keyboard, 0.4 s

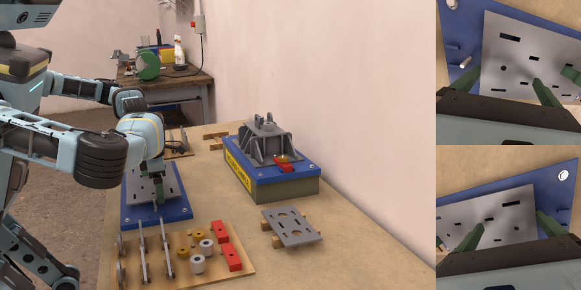R -213 488 1028, -2 98 17, 22 18 -96, 110. L -289 488 1188, 3 99 -15, 23 -15 -96, 110. Base. Camera 536, -2 33 94, 100 7 0

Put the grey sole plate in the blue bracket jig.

R> f6 s1 L> f7 s1
